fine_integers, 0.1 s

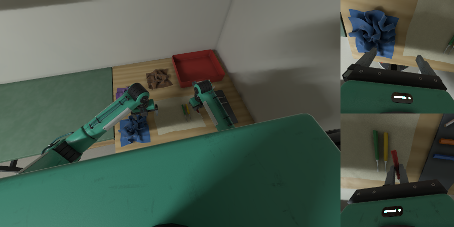R 505 -274 71, 0 -1 -100, 28 -96 1, 12. L 479 45 150, -1 0 -100, 0 -100 0, 110. Base. Head -12 62. Camera 118 -14 832, 45 -10 -89, -21 -98 0
50451,-27392,7087,31042,4433,-46,1228,47860,4546,14979,-31388,-6,181,11000,0,0,0,-2152,10893

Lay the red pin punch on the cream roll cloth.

51436,-25667,6592,31281,2258,-67,877,47841,4532,14984,-31390,-6,181,11000,-1,23,0,-2152,10893
